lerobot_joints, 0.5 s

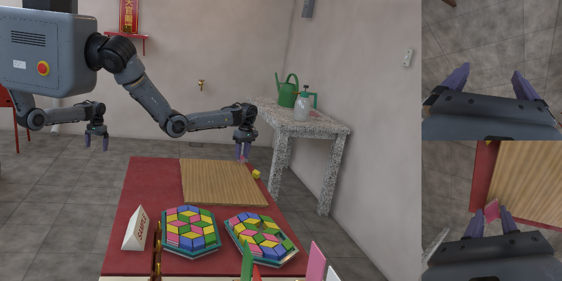R joints 30 24 37 64 -8 -101 -86, 478 -640 803, -1 0 -100, -77 64 0, 38. L joints 13 -3 -13 81 1 -94 12, 497 138 684, 0 0 -100, 0 100 0, 94. Torso joints 381. Base. Camera -1051 -904 1340, 92 25 -30, 29 -95 11
{"right_j1.pos": 29.6, "right_j2.pos": 23.7, "right_j3.pos": 37.5, "right_j4.pos": 63.9, "right_j5.pos": -7.9, "right_j6.pos": -101.4, "right_j7.pos": -85.6, "right_grip.pos": 40, "left_j1.pos": 12.8, "left_j2.pos": -3.0, "left_j3.pos": -13.2, "left_j4.pos": 80.5, "left_j5.pos": 1.4, "left_j6.pos": -93.6, "left_j7.pos": 12.1, "left_grip.pos": 100, "t1.pos": 381.1, "forward.pos": 0.0, "left.pos": 0.0, "turn_left.pos": 0.0}

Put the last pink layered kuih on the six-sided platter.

{"right_j1.pos": 29.5, "right_j2.pos": 23.7, "right_j3.pos": 37.5, "right_j4.pos": 63.9, "right_j5.pos": -7.9, "right_j6.pos": -101.4, "right_j7.pos": -85.6, "right_grip.pos": 34, "left_j1.pos": 12.8, "left_j2.pos": -3.0, "left_j3.pos": -13.2, "left_j4.pos": 80.5, "left_j5.pos": 1.4, "left_j6.pos": -93.6, "left_j7.pos": 12.1, "left_grip.pos": 100, "t1.pos": 381.1, "forward.pos": 0.0, "left.pos": 0.0, "turn_left.pos": 0.0}
